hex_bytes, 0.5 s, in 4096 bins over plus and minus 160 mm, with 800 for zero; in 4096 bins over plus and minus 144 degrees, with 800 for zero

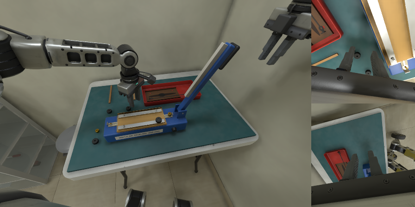R 358 173 361, 0 100 0, 19 0 -98, 24. L -94 382 373, 0 100 0, -48 0 -88, 37. Base. Head 9 47. Camera 496, 0 73 68, 100 0 0

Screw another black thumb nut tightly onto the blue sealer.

800800800800800800C8A574780A93803804559A91800800800800800
